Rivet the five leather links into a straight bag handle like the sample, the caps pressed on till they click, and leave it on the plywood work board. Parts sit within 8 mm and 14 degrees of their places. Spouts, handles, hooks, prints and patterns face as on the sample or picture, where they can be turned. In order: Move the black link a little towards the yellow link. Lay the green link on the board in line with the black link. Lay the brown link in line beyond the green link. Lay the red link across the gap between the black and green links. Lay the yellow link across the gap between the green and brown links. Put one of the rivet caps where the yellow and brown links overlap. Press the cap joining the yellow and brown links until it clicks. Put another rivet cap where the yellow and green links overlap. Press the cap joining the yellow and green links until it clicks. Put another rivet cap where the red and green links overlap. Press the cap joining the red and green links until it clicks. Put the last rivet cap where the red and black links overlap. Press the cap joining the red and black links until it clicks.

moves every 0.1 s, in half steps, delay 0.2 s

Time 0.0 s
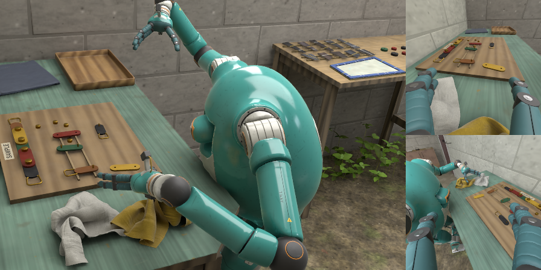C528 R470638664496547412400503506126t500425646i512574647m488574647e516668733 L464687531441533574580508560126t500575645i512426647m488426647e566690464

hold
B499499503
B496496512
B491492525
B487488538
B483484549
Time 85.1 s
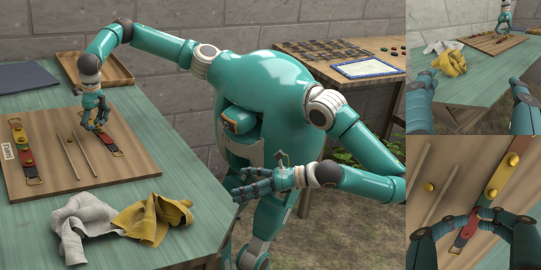C528 R424699617504599510535489593015t500483630i512515630m488515631e438633686 L544687531408533519523508597126t500575645i512426647m488426647e664690545

R441504467488410500500
R444510469491416500500
R459518475493436501500
R474524485496458500500
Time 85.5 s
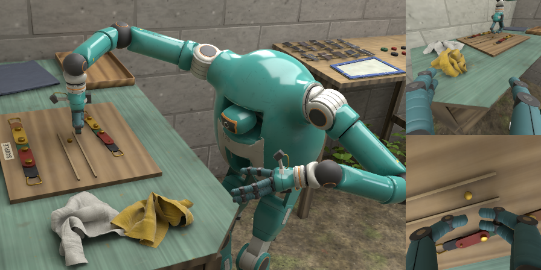C528 R412699610500600504469497595017t500482630i512516631m488516631e437636680 L544687531408533519523508597126t500575645i512426647m488426647e664690545

R488516493497480501500
R497506498
hold
R502502501500500500500
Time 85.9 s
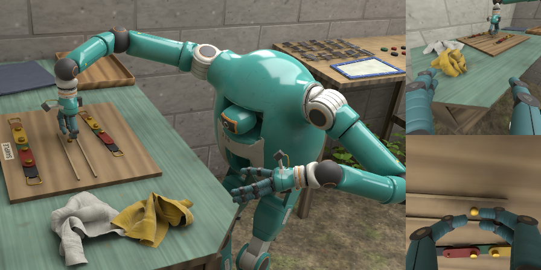C528 R407703607500600501445499583017t500482630i512517631m488516631e436639676 L544687531408533519523508597126t500575645i512426647m488426647e664690545

R500504500
R500516500
R499528502e499500497
R499526502e499500497
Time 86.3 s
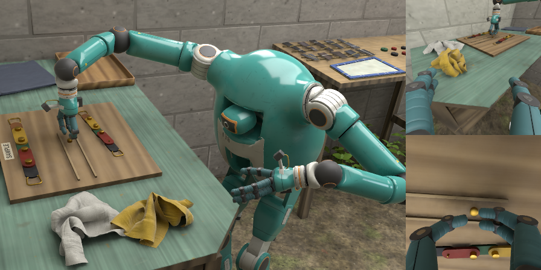C528 R407703607500600501445499583017t500482630i512517631m488516631e436639676 L544687531408533519523508597126t500575645i512426647m488426647e664690545

R498516499
R500512500
R500508500
R500504500
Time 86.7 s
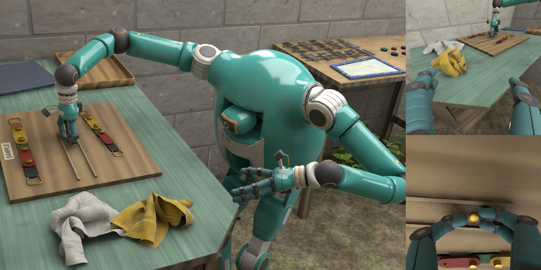C528 R406708607500600501445499583017t500482630i512517631m488516631e436640675 L544687531408533519523508597126t500575645i512426647m488426647e664690545

hold
Rt500505500i500496500m500496500
Ri500495500m500495500
Rt500505500i500495500m500495500
Rt500504500i500495500m500495500
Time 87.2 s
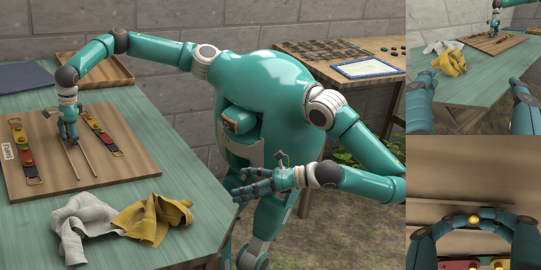C528 R406709607500600501445499583015t500483630i512516631m488516631e436640675 L544687531408533519523508597126t500575645i512426647m488426647e664690545

Rt500498500i500498500m500500499
Rt500500498i500499499m500498498
Rt500501498
Rt500503498m500498499
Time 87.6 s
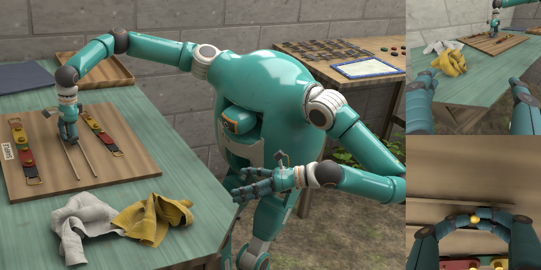C528 R406709607500600501445499583008t500487630i512512631m488512632e436640675 L544687531408533519523508597126t500575645i512426647m488426647e664690545

Rm500498500
hold
Rt500502500i500499500
R500498500
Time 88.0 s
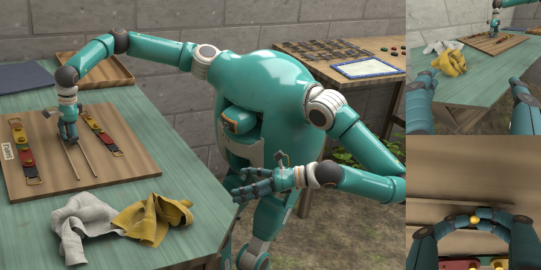C528 R406709607500600501445499583008t500486629i512512630m488512630e436640675 L544687531408533519523508597126t500575645i512426647m488426647e664690545

R500490500
R502480501
R504468500500504500500
R509462500500512500500
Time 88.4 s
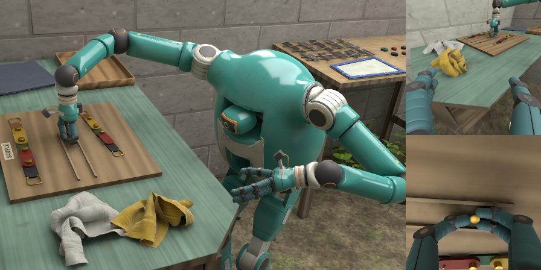C528 R406709607500600501445499583008t500487629i512512631m488512631e436640675 L544687531408533519523508597126t500575645i512426647m488426647e664690545

R524466498500530500500
R539478499501550498500
R551490499501568498500
R558496498501578498500
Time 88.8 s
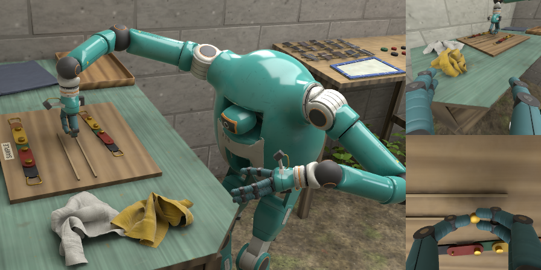C528 R408702607500600500451500587008t500487630i512512631m488512631e436637677 L544687531408533519523508597126t500575645i512426647m488426647e664690545

R563500499501582498500
R563500499500582500500
R563500499500582500500
R563500499501584498500e503486506
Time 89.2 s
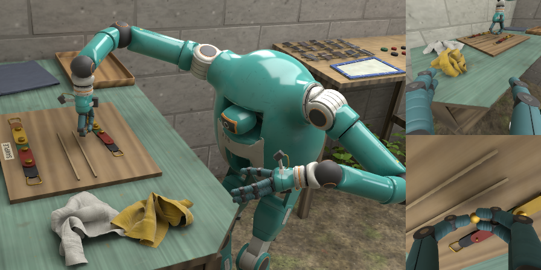C528 R421700607500600501507499600008t500487630i512512631m488512631e437636680 L544687531408533519523508597126t500575645i512426647m488426647e664690545

R560504499501582498500
R557508497501574498500
R542514499501556498500
R526516499501536498500
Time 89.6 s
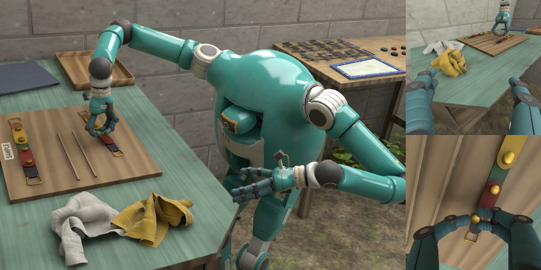C528 R434700606500600500563500578008t500487630i512512631m488512631e438633681 L544687531408533519523508597126t500575645i512426647m488426647e664690545

R512512500501518498500
hold
R500500500498502499500
hold
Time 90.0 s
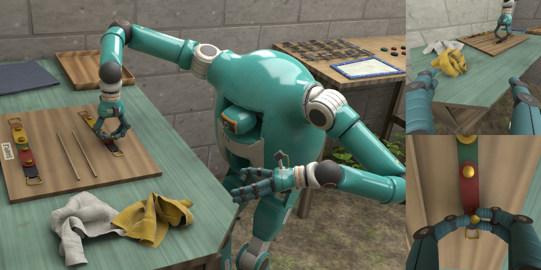C528 R441702606500600500583500556008t500487630i512512631m488512631e437634681 L544687531408533519523508597126t500575645i512426647m488426647e664690545

hold
R490504506
R482508508
R484510507
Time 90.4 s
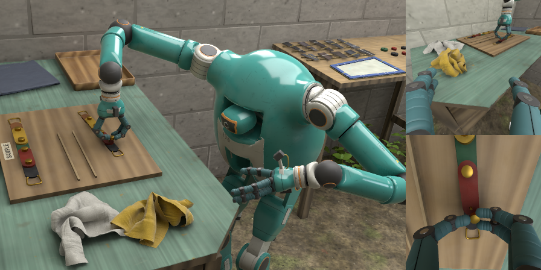C528 R441703606501600500583500555008t500487630i512512631m488512631e437634681 L544687531408533519523508597126t500575645i512426647m488426647e664690545

R494508503
R497506501
R500506500i500498499m500498499
R500508500
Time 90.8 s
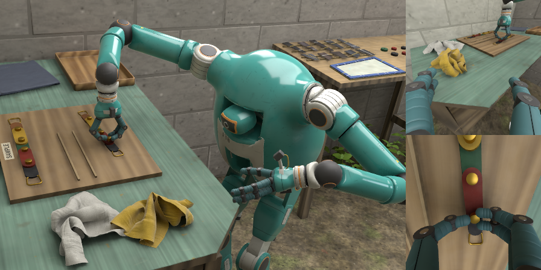C528 R438704607501600500583499555008t500487630i512512631m488512631e437635682 L544687531408533519523508597126t500575645i512426647m488426647e664690545

R500508500
hold
hold
Rt500501499
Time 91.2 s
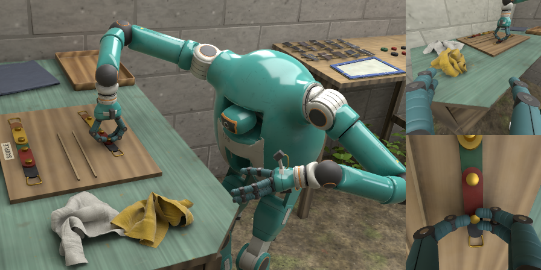C528 R438706608501600500583499555008t500487630i512512631m488512631e437635682 L544687531408533519523508597126t500575645i512426647m488426647e664690545

Rt500501500i500499500m500499500
Rt500499500i500501500m500501500
Rt500498500i500503500m500502500
Rt500496500i500504500m500504500
hold
Ri500503500m500503500
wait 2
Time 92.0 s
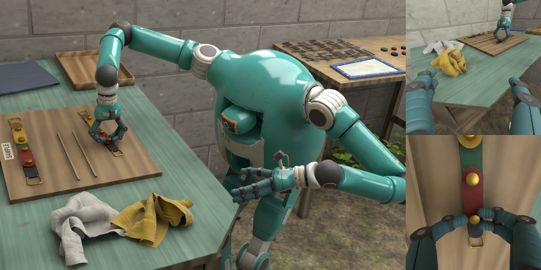C528 R438706608501600500583499555015t500483630i512515631m488515631e437635682 L544687531408533519523508597126t500575645i512426647m488426647e664690545

R500492500
R500484500
R502480501
R503482502504500497500t500505500i500496500m500495500
R510486506508500491500t500506500i500495500
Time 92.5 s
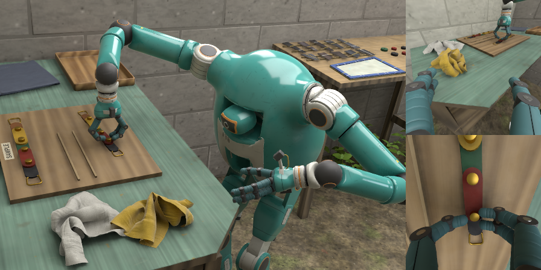C528 R438704607501600500583500555017t500482630i512517631m488517631e437635682 L544687531408533519523508597126t500575645i512426647m488426647e664690545

R519492511508500486500i500495500m500494500
R523498516509500484500t500504500i500495500m500494500
R525502516511500485500t500503500i500495500m500494500
R516506512509500489500t500503500i500495500m500494500
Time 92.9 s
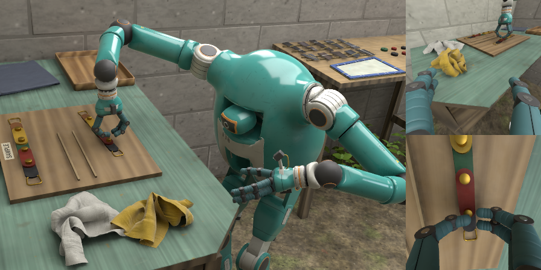C528 R441701609507600504583492555008t500487630i512512631m488512631e437634682 L544687531408533519523508597126t500575645i512426647m488426647e664690545

R508508507t500504500i500495500
Rt500504500i500496500
R502502501501500498500t500500499i500499499m500498499
R500500500t500502498i500497499m500496498
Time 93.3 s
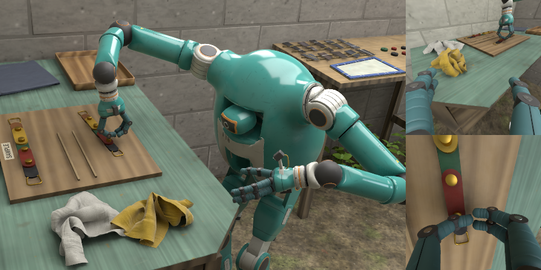C528 R445702612514599509582483554000t500491630i512507631m488506631e437635681 L544687531408533519523508597126t500575645i512426647m488426647e664690545

Rt500505496i500495497m500494497
Rt500507496i500494497m500494497
R501504498t500505497i500497498m500497497
R501510498t500500501i500500501m500501500
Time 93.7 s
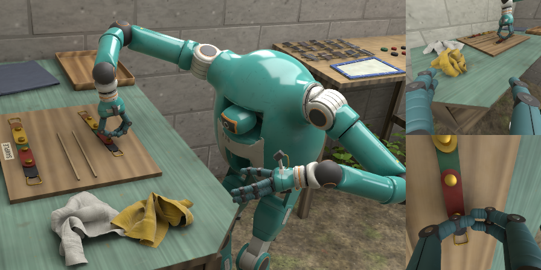C528 R445702612515598510582482554000t500494628i512503629m488502630e437635681 L544687531408533519523508597126t500575645i512426647m488426647e664690545

R500516500
R498518499
R500522500m500499500
R500528500
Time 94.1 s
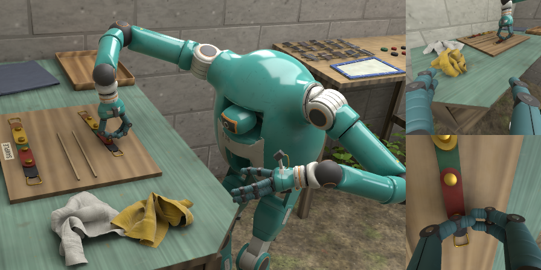C528 R445704611515598509582483554000t500495628i512503630m488504630e437635681 L544687531408533519523508597126t500575645i512426647m488426647e664690545

R501530503
R501530503
Rm500499500
R503530504
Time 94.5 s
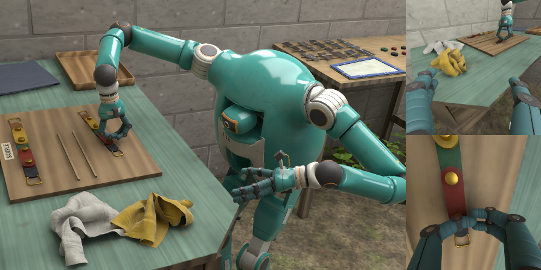C528 R444704611513599508583485554000t500496627i512504630m488504630e437636681 L544687532408533519523508597126t500575645i512426647m488426647e664690545

hold
R502528505
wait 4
R502516505
R502504505
R502492505
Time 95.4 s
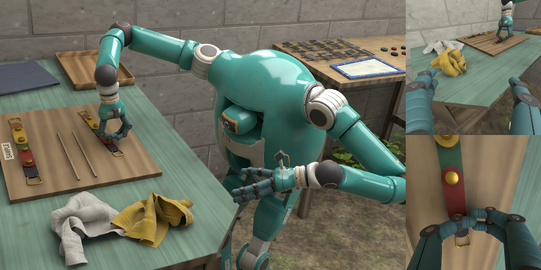C528 R444705611512599507583486554000t500496627i512504630m488504630e437636681 L544687532408533519523508597126t500575645i512426647m488426647e664690545

R500482504
R500476500501500498500t500493502i500506501m500506501
R504474497500500500500t500483503i500519502m500519502e503482499
R512468491493500505500t500475502i500524501m500523501
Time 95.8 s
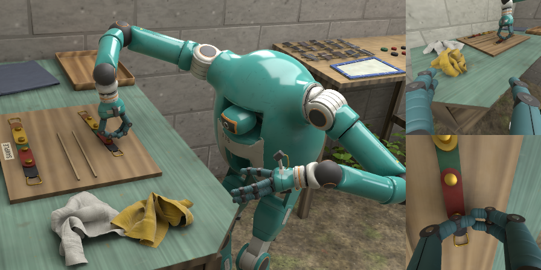C528 R445703612514599509582483554000t500494629i512504631m488504631e437635681 L543687531408533519523508597126t500575645i512426647m488426647e664690545

R523458483484500512500t500478501i500518500
R538452473475500520500i500514500m500515500
R547452465468502528500m500509500
R554454462464504530500t500498501
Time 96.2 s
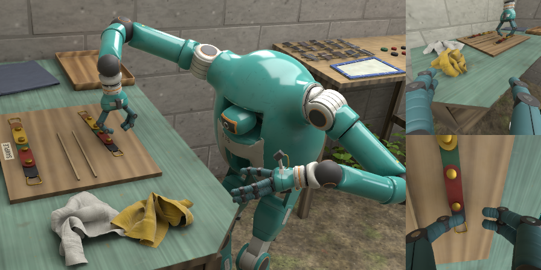C528 R447695609510599503583490555035t500472631i512524632m488524632e438631683 L543687531408533519523508597126t500575645i512426647m488426647e664690545

R555454460464504530500t500499500
R552454461464506530500
R548456463466506527500t500500499i500501500
R536466472475506520500
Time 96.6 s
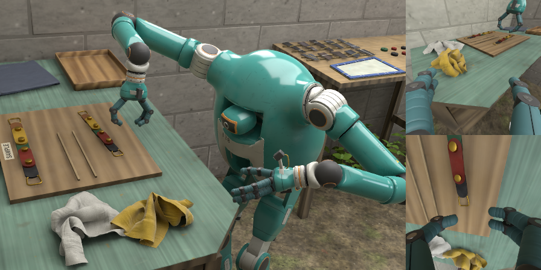C528 R457684601488597478583522552050t500466632i512532632m488533632e440627685 L544687531408533519523508597126t500575645i512426647m488426647e664690545

R523478483484504512500
R511492492493502505500
R502498497
hold
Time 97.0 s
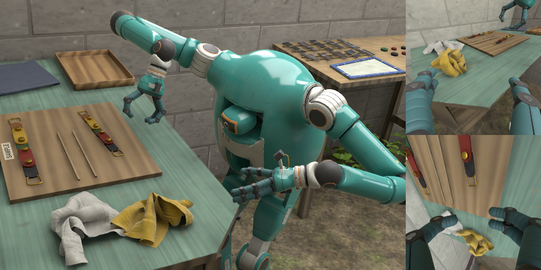C528 R465676594472587460579544542050t500466631i512533632m488533632e439625679 L544687531408533519523508597126t500575645i512426647m488426647e664690545

hold
hold
hold
hold
